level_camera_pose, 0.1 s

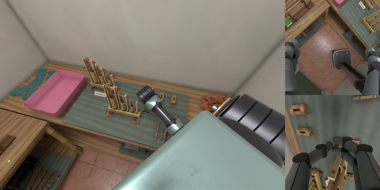R 37 695 456, 9 94 33, -24 34 -91, 0, tips 0 -7 144, 12 8 146, -12 6 146. L -519 158 -55, -9 90 42, 87 -14 47, 126, tips 0 75 145, 12 -74 147, -12 -74 147. Base. Head -38 52. Camera 877, 0 78 62, 100 0 0
R509674364509594533476534409000t500500500i500500500m500500500 L370539236491590542587486547126t500500500i500500500m500500500 B500500500 E500500

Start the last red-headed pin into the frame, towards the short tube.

R518680360509594533476534409019t500489501i500510501m500512500
